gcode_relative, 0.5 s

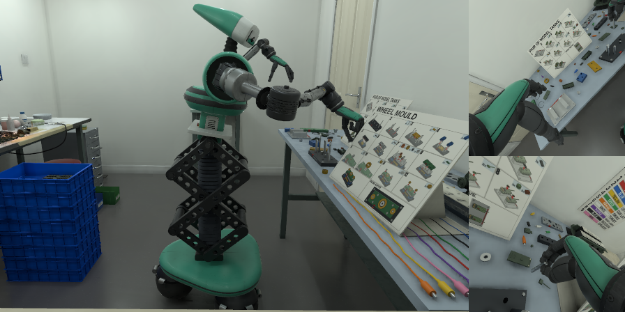R 552 -216 917, 10 -3 -99, 94 -33 11, 0, tips 14 38 124, 24 55 125, 6 50 125, -10 43 56, -22 42 51. L 337 350 1126, 1 0 -100, -97 26 -1, 96, tips 15 12 123, 21 -106 124, 4 -106 125, -13 -107 122, -28 -104 102. Base. Camera 65 -1418 1164, 1 97 -26, 100 -1 2

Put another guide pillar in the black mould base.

T1 G91 G1 X-55.3 Y38.5 Z-18.5 A-0.1 B-0.1 C3.8 S0.0
